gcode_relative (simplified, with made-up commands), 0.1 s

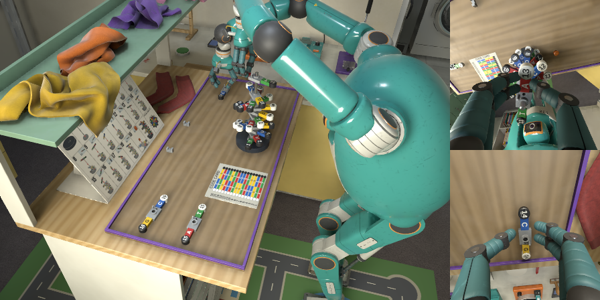R 616 -280 67, 5 -9 -99, 100 -2 5, 29, tips 0 -24 145, 12 23 147, -12 22 147. L 458 -39 288, -7 8 -99, -32 -95 -5, 12, tips 0 15 145, 12 -14 146, -12 -14 146. Base. Camera 185 1049 930, 23 -72 -66, -95 -30 0

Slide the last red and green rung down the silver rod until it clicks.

T1 G91 G1 X0.0 Y0.0 Z0.0 A0.0 B0.0 C0.0 S29.5
T2 G91 G1 X0.0 Y-0.1 Z-7.3 A0.0 B0.0 C0.0 S0.0
